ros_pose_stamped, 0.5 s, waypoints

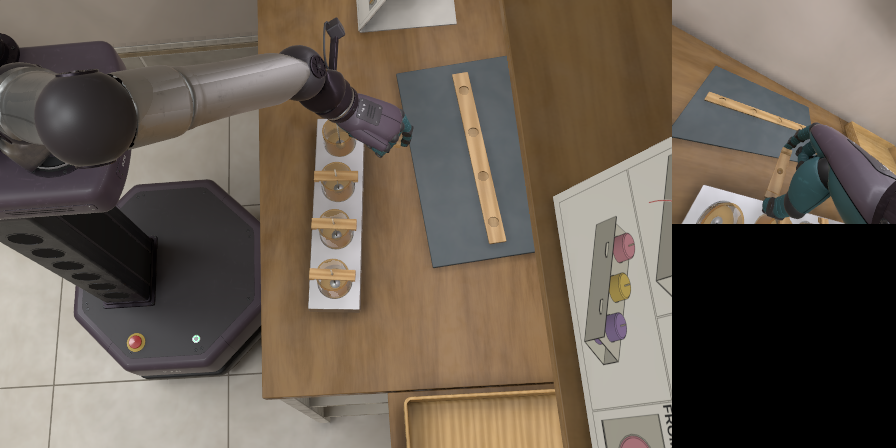R 567 7 932, -2 5 -100, 96 -26 -4, 49, tips 15 2 124, 15 89 125, 6 45 62, -10 43 56, -22 42 51. Base. Camera 557 -516 2010, -6 33 -94, 100 -5 -8
pose: {position: {x: 0.5672, y: 0.0068, z: 0.9321}, orientation: {x: -0.795, y: -0.606, z: -0.005, w: 0.026}}
gripper: {position: 0.0495}
thumb: {thumb_x: 0.0150, thumb_y: 0.0023, thumb_z: 0.1244}
index: {index_x: 0.0146, index_y: 0.0886, index_z: 0.1252}
middle: {middle_x: 0.0060, middle_y: 0.0449, middle_z: 0.0622}
ring: {ring_x: -0.0101, ring_y: 0.0432, ring_z: 0.0556}
little: {little_x: -0.0219, little_y: 0.0417, little_z: 0.0511}
base: {forward: 0.0000, left: 0.0000, turn_left: 0.000}

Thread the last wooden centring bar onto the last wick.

pose: {position: {x: 0.6323, y: -0.0157, z: 0.9183}, orientation: {x: -0.803, y: -0.560, z: 0.180, w: -0.099}}
gripper: {position: 0.0340}
thumb: {thumb_x: 0.0153, thumb_y: 0.0119, thumb_z: 0.1244}
index: {index_x: 0.0151, index_y: 0.0794, index_z: 0.1253}
ring: {ring_x: -0.0102, ring_y: 0.0435, ring_z: 0.0553}
little: {little_x: -0.0213, little_y: 0.0410, little_z: 0.0513}
base: {forward: -0.0001, left: -0.0002, turn_left: 0.000}
